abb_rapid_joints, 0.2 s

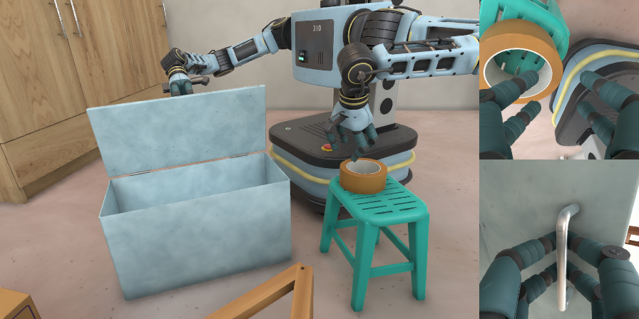R joints 64 35 -62 88 -75 55 136, 549 9 421, 13 83 -54, 9 53 84, 0, tips 19 -1 128, 19 6 130, -19 7 131, -19 -1 128. L joints 106 110 -113 138 101 -93 132, 236 318 337, -23 -27 -93, 24 -95 22, 40, tips 19 28 131, 19 -28 131, -19 -28 131, -19 28 131. Torso joints 95. Camera 747 868 640, -34 -85 -40, -91 41 -8
T_ROB_R: MoveAbsJ [64.1,34.7,-61.6,87.9,-75.4,55.3,136.5], vmax, fine, tool0;
T_ROB_R: g_MoveTo 0.0;
T_ROB_R: Set_thumb [18.6,-0.8,128.5];
T_ROB_R: Set_index [18.6,6.1,130.2];
T_ROB_R: Set_middle [-18.6,6.6,130.9];
T_ROB_R: Set_ring [-18.6,-1.1,127.6];
T_ROB_L: MoveAbsJ [106.3,109.9,-113.1,138.2,101.2,-92.9,132.0], vmax, fine, tool0;
T_ROB_L: g_MoveTo 39.5;
T_ROB_L: Set_thumb [18.6,28.0,130.6];
T_ROB_L: Set_index [18.6,-27.7,130.9];
T_ROB_L: Set_middle [-18.6,-27.7,130.9];
T_ROB_L: Set_ring [-18.6,28.0,131.4];
Set_torso [95.3];

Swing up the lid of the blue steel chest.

T_ROB_R: MoveAbsJ [56.6,42.6,-56.6,91.5,-68.4,54.2,127.6], vmax, fine, tool0;
T_ROB_R: Set_thumb [18.6,22.7,111.6];
T_ROB_R: Set_index [18.6,-30.4,100.0];
T_ROB_R: Set_middle [-18.6,-31.0,99.7];
T_ROB_R: Set_ring [-18.6,30.1,101.6];
T_ROB_L: MoveAbsJ [106.3,109.9,-113.1,138.2,101.1,-92.9,132.0], vmax, fine, tool0;
T_ROB_L: Set_thumb [18.5,28.0,130.3];
T_ROB_L: Set_index [18.6,-28.3,131.5];
T_ROB_L: Set_middle [-18.6,-28.3,131.5];
T_ROB_L: Set_ring [-18.6,28.4,131.4];
